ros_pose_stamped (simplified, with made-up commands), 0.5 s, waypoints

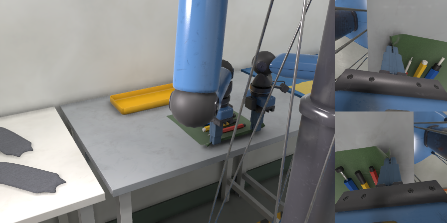R 228 -114 23, 0 0 -100, -100 2 0, 2. L 231 52 22, 0 0 -100, 100 -3 0, 2. Base. Camera -506 643 574, 78 -44 -44, -49 -87 0
right_pose: {position: {x: 0.2276, y: -0.1142, z: 0.0231}, orientation: {x: -0.698, y: 0.716, z: 0.002, w: 0.001}}
right_gripper: {position: 0.0017}
left_pose: {position: {x: 0.2308, y: 0.0517, z: 0.0218}, orientation: {x: 0.718, y: 0.696, z: 0.000, w: 0.001}}
left_gripper: {position: 0.0017}
base: {forward: 0.0000, left: 0.0000, turn_left: 0.000}

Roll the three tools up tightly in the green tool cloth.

right_pose: {position: {x: 0.2917, y: -0.1176, z: 0.0531}, orientation: {x: -0.697, y: 0.717, z: 0.023, w: -0.021}}
right_gripper: {position: 0.0000}
left_pose: {position: {x: 0.2961, y: 0.0505, z: 0.0530}, orientation: {x: 0.716, y: 0.698, z: -0.021, w: -0.022}}
left_gripper: {position: 0.0000}
base: {forward: -0.0001, left: 0.0002, turn_left: 0.000}
